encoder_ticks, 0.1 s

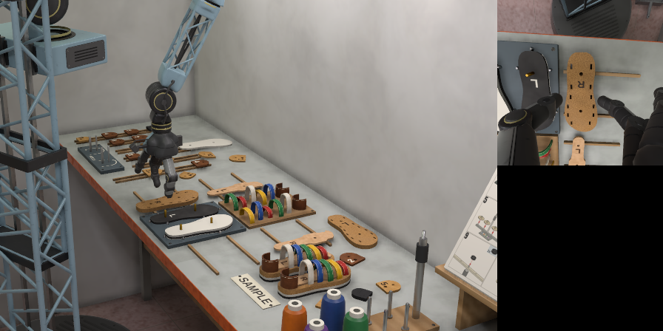R joints 40 70 -1 137 -2 -27 -104, 293 -200 73, -1 1 -100, 41 91 0, 63, tips 0 -44 175, 30 124 157, 0 42 178, -30 124 157. Torso joints 790. Base. Camera -1354 -1748 1020, 75 56 -36, 60 -80 1
2498,2847,2036,3610,2021,1742,870,63,0,-44,175,30,124,157,0,42,178,-30,124,157,790,0,0,2048

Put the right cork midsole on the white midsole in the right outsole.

2500,2869,2040,3603,2016,1724,874,65,0,-45,175,30,124,157,0,43,178,-30,124,157,790,0,0,2048
